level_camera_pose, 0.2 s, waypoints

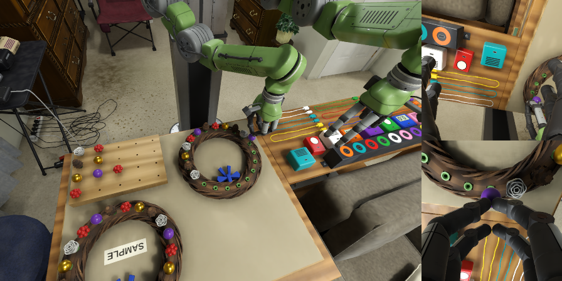R 199 508 421, 0 100 0, -45 0 89, 0, tips 19 -8 146, 18 8 147, -18 8 147, -18 -9 147. L 407 370 326, 0 100 0, -88 0 -48, 126, tips 18 74 147, 18 -74 147, -18 -74 147, -18 74 147. Base. Camera 627, 5 81 59, 100 -6 0
R550627355500600500455500589000t500500500i500500500m500500500r500500500 L602592331500600500412500452126t500500500i500500500m500500500r500500500 B500500500

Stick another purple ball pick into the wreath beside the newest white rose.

R550630355500600500455500589000t500504500i500495499m500495499r500505499
